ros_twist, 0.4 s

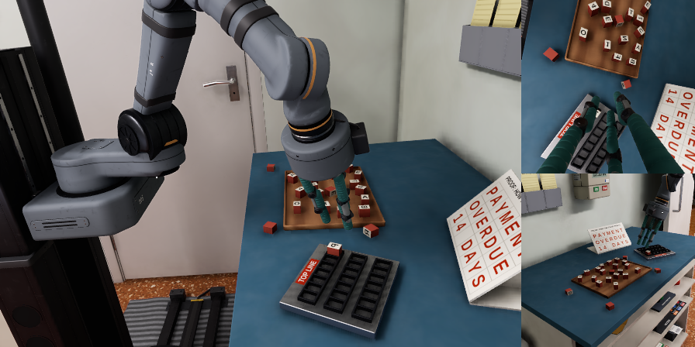R 554 -132 84, 23 32 -92, 55 73 40, 34. Base. Camera 457 -711 424, -6 92 -39, 100 2 -9

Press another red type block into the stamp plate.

twist: {linear: {x: 0.080, y: 0.183, z: 0.006}, angular: {x: -0.08, y: 0.08, z: -1.24}}
gripper: {position: 0.034}
cmd_vel: {linear: {x: 0.000, y: 0.000}, angular: {z: 0.000}}
